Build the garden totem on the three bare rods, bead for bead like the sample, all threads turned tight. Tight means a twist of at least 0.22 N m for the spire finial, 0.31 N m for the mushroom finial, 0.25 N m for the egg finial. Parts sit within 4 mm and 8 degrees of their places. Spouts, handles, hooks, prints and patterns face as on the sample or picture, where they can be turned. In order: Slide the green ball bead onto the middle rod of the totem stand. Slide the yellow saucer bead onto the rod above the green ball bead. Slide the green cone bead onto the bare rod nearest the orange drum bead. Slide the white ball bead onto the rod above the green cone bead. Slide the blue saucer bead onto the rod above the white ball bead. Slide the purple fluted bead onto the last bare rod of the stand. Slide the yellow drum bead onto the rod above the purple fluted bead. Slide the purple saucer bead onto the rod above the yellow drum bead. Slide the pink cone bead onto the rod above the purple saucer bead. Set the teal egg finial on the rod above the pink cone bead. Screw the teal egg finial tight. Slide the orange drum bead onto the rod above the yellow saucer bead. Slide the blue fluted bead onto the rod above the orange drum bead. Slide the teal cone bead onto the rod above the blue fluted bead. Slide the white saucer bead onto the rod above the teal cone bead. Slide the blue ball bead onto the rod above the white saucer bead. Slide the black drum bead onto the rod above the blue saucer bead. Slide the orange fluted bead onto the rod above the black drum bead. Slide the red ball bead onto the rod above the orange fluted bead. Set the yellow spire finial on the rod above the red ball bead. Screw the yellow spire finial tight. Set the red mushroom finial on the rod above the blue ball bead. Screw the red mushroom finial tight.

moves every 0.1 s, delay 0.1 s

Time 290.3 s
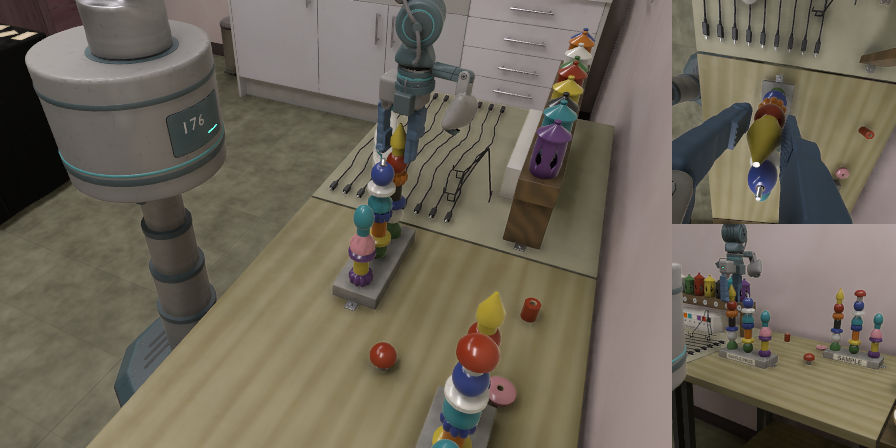C538 R537627462500600500586500449040e484485476

R500498509500447500500
R498498509500446500500
R496499509500446500500
R495499508500446500500
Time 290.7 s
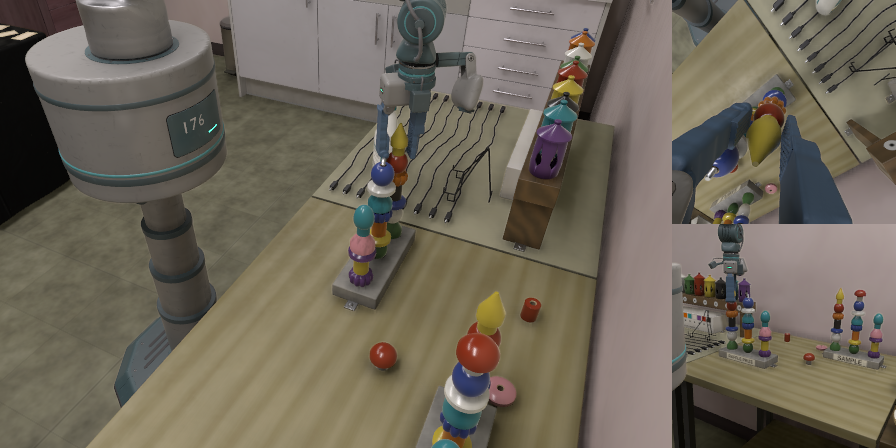C538 R538627466500600500597500525040e484484478

R493498507500446500500
R492498506501446500500
R490499504501446500500
R489499502500446500500
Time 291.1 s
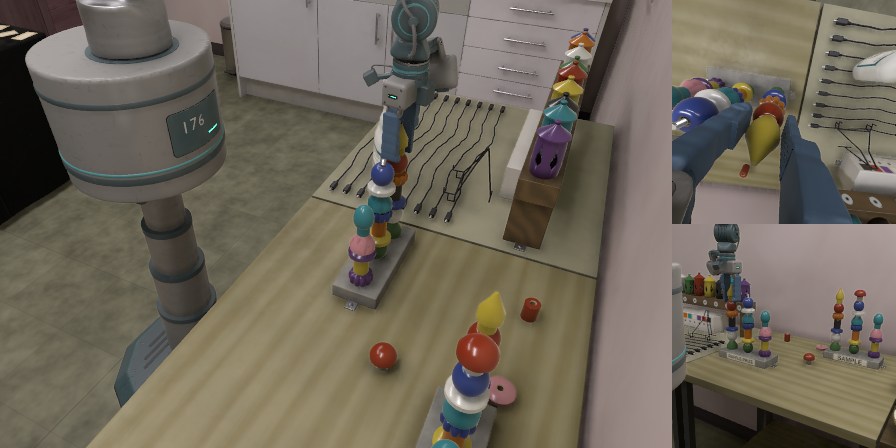C538 R535627469500600500548500588040e484483480

R490498501500446500500
R490499499500446500500
R490499497500446500500
R490499495500446500500
